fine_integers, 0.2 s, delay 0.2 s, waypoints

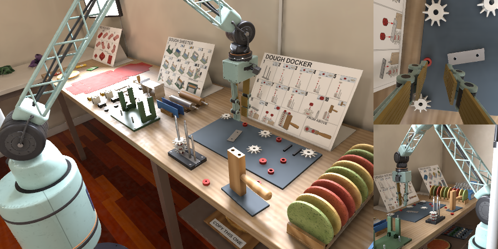R 786 -287 78, -3 1 -100, -100 1 3, 36. Camera -23 -1017 672, 50 71 -50, 76 -63 -13
78552,-28707,7808,22073,-22190,-376,3615

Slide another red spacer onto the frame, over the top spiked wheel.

80427,-28962,6008,22162,-22269,18,3615
